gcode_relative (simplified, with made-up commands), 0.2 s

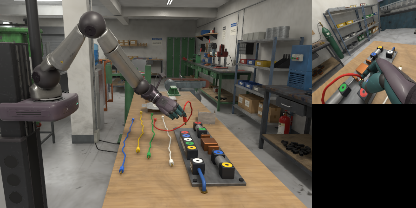R 682 32 149, 66 37 -65, 47 -88 -2, 0, tips 15 35 124, 16 55 126, 6 45 66, -10 42 59, -22 41 53. Base. Camera 604 -1061 450, -4 97 -22, 100 5 1

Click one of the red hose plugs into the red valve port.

G91 G1 X4.1 Y7.7 Z-16.1 A3.0 B-1.6 C-2.0 S0.0
